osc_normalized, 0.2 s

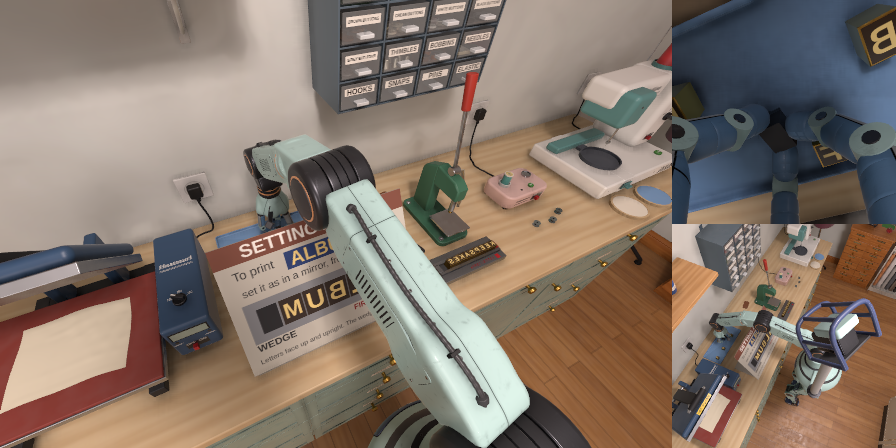R 665 77 885, 1 0 -100, 78 63 0, 15, tips 0 -19 145, 9 5 145, -15 10 146. Base. Head -25 47. Camera 40 176 1570, 61 -29 -74, -42 -91 0

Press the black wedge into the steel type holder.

[-0.001, 0.000, 0.030, 0.000, 0.000, 0.000, 0.99, 0.000, -0.011, 0.007, 0.018, 0.009, 0.013, -0.011, 0.002, 0.012, 0.000, 0.000, 0.000, 0.000, 0.000]
